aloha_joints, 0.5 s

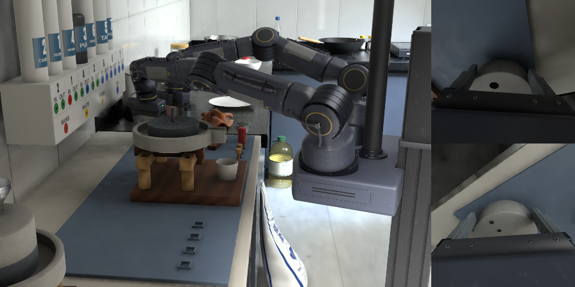R joints -1 72 31 42 -43 75 -57, 661 -63 47, 2 14 -99, -99 13 0, 108. L joints -5 78 31 29 -42 82 -75, 675 46 46, -1 -14 -99, 99 -12 0, 98. Torso joints 511. Base. Camera -246 1548 565, 40 -87 -30, -91 -42 0
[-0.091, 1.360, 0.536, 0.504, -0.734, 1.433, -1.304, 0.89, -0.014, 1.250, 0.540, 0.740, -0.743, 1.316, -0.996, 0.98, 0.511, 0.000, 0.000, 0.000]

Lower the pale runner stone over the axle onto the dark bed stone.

[-0.111, 1.297, 0.551, 0.543, -0.701, 1.464, -1.279, 0.87, -0.032, 1.190, 0.556, 0.766, -0.713, 1.342, -0.975, 0.87, 0.511, 0.000, 0.000, 0.000]
